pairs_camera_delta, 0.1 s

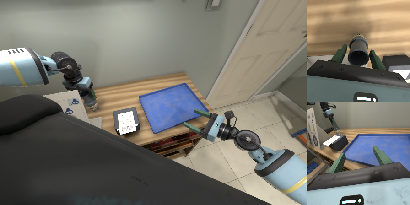R 176 71 538, -75 -33 57, 63 -61 48, 85. L -360 -30 629, -1 62 78, 100 5 -3, 68. Base. Head 23 52. Camera 584, 0 -62 -78

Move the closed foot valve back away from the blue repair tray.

R: position x=+0 y=+0 z=+0 | L: position x=+0 y=-8 z=-10 | base forward=+0 left=+0 turn_left=+0.0 | head pan=-0.1 tilt=-0.1
